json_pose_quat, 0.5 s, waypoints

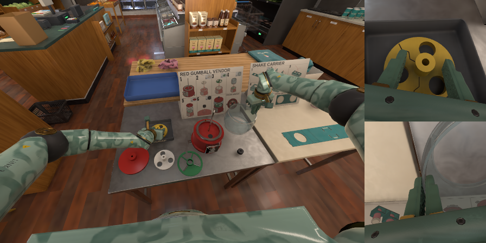R 575 -450 140, 2 -17 -99, -11 98 -17, 4. L 575 102 32, 74 -20 -65, -25 -97 1, 54. Base. Camera 128 -7 634, 64 -5 -77, -8 -100 0
{"right": {"position": [0.575, -0.450, 0.140], "rotation": [0.003, -0.056, 0.995, -0.086], "gripper": 0.004}, "left": {"position": [0.575, 0.102, 0.032], "rotation": [0.058, 0.900, -0.114, 0.417], "gripper": 0.054}, "base": [0.000, 0.000, 0.000]}

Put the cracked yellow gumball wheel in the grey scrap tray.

{"right": {"position": [0.575, -0.450, 0.141], "rotation": [0.003, -0.056, 0.995, -0.084], "gripper": 0.000}, "left": {"position": [0.565, 0.105, 0.056], "rotation": [0.058, 0.900, -0.111, 0.418], "gripper": 0.060}}
